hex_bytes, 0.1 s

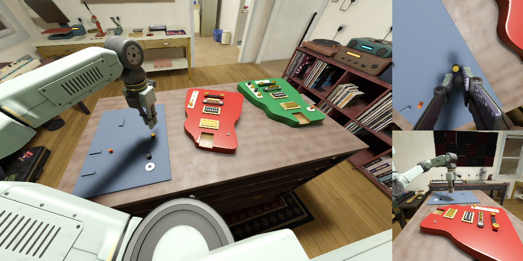R -184 362 374, 0 100 0, 94 0 -34, 17. Base. Head -14 48. Camera 466, 0 74 67, 100 0 0

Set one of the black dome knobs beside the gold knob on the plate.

90E852807800800800FFF800800800800800
